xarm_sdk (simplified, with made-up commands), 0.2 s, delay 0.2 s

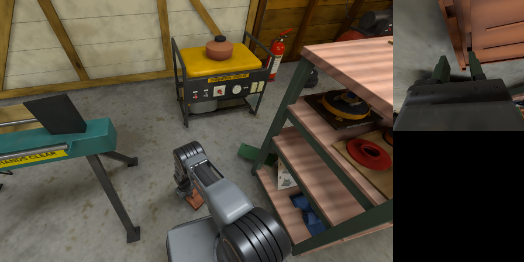R 439 84 86, -11 -6 -99, 48 -88 0, 40. Base. Head -16 48. Camera 16 145 1124, 64 -18 -74, -27 -96 0
arm.set_servo_cartesian([439.2, 83.9, 86.2, 179.9, 7.0, 28.7])
arm.set_gripper_position(366)
base.move(0.0, 0.0, 0.0)
head.move(-15.9, 48.0)

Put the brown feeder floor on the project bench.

arm.set_servo_cartesian([442.0, 84.4, 72.0, 179.9, 7.0, 28.7])
